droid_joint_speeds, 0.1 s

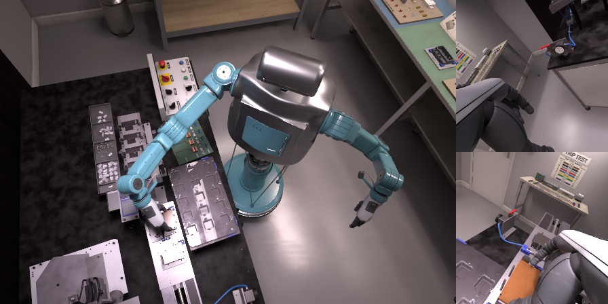R joints 73 19 -28 45 71 -87 -31, 620 -190 472, -23 21 -95, 68 73 0, 41, tips 15 9 124, 15 85 125, 6 43 75. L joints -30 38 65 138 70 -91 -1, 265 465 464, 0 0 -100, -100 -1 0, 39, tips 15 -10 124, 15 -84 125, 6 -44 74. Torso joints 360. Base. Camera 798 84 1634, -42 -15 -89, -45 89 6

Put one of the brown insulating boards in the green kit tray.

[-0.04, 0.00, 0.00, 0.00, 0.00, 0.03, -0.02, 0.58, 0.000, 0.000, 0.000, 0.000, 0.000, 0.000, 0.000, 0.000, 0.000, 0.00, 0.00, 0.00, 0.00, 0.00, 0.00, 0.00, 0.59, 0.000, 0.000, 0.000, 0.000, 0.000, 0.000, 0.000, 0.000, 0.000, 0.000, 0.000, 0.000, 0.00]
